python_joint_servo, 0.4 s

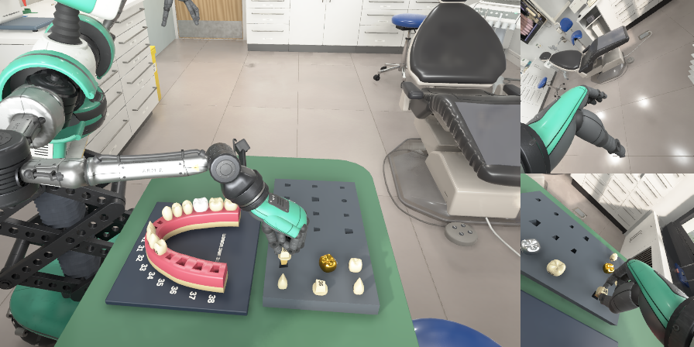R joints 80 97 -66 97 80 -51 22, 525 -559 69, 0 -1 -100, 96 -28 0, 1, tips 15 35 124, 16 60 125, 7 44 67, -10 40 60, -21 40 54. L joints 8 76 60 118 87 -105 16, 408 435 278, 0 0 -100, -100 0 0, 96, tips 15 12 123, 21 -106 124, 4 -106 125, -13 -107 122, -28 -104 102. Torso joints 114. Base. Camera 365 -1063 584, 18 82 -55, 97 -22 -1
right.servo_j([1.398, 1.701, -1.143, 1.693, 1.392, -0.897, 0.377])
right.gripper.move(0.001)
right.move_thumb(0.015, 0.035, 0.124)
right.move_index(0.016, 0.060, 0.125)
right.move_middle(0.007, 0.044, 0.067)
right.move_ring(-0.010, 0.040, 0.060)
right.move_little(-0.021, 0.040, 0.054)
left.servo_j([0.148, 1.318, 1.040, 2.065, 1.516, -1.834, 0.285])
left.gripper.move(0.096)
left.move_thumb(0.015, 0.012, 0.123)
left.move_index(0.021, -0.106, 0.124)
left.move_middle(0.004, -0.106, 0.125)
left.move_ring(-0.013, -0.107, 0.122)
left.move_little(-0.028, -0.104, 0.102)
torso.move(0.114)
base.move(0.000, 0.000, 0.000)

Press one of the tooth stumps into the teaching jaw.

right.servo_j([1.448, 1.727, -1.095, 1.615, 1.701, -0.974, -0.106])
right.gripper.move(0.000)
right.move_thumb(0.017, 0.052, 0.118)
right.move_index(0.018, 0.043, 0.119)
right.move_middle(0.007, 0.044, 0.063)
right.move_ring(-0.010, 0.041, 0.057)
right.move_little(-0.021, 0.041, 0.051)
